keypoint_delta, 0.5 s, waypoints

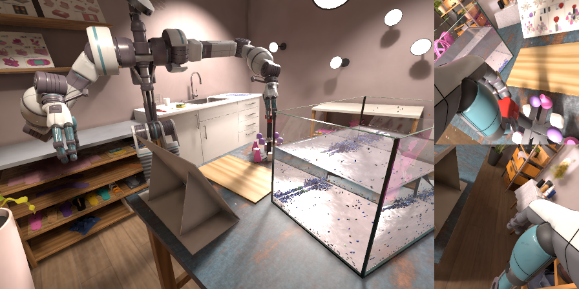R -525 218 643, 0 100 0, 47 0 -88, 119, tips 21 -14 152, 30 130 154, 6 130 155. L 264 230 1043, 0 100 0, 9 0 100, 39, tips 22 -28 153, 30 -87 154, 5 -87 154. Camera 470, -2 34 94, 100 7 0

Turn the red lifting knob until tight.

R500500500t500500500i500500500m500500500 L502500503527500470474500527t504453481i499532489m501518494
